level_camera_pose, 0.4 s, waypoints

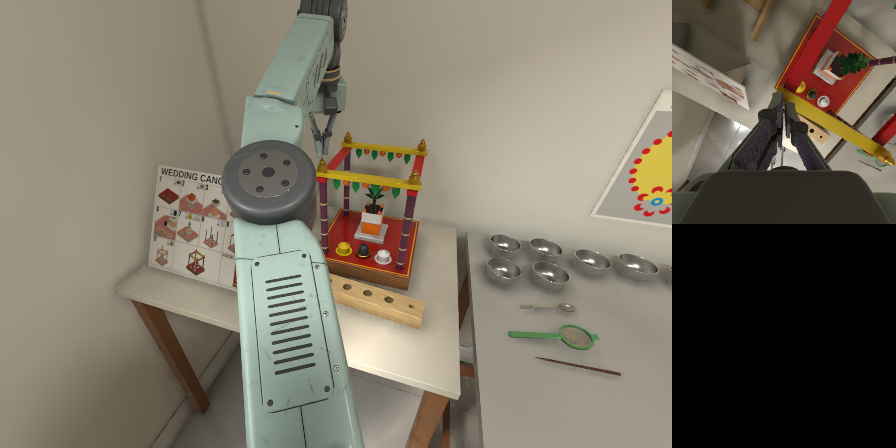R -32 233 650, -5 98 19, 98 1 21, 1. Base. Head 17 34. Camera 1362, 0 57 82, 100 0 0
R492558412495598519598501521001 B500500500 E500500

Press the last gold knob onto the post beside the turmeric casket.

R492549397494596527598500522052
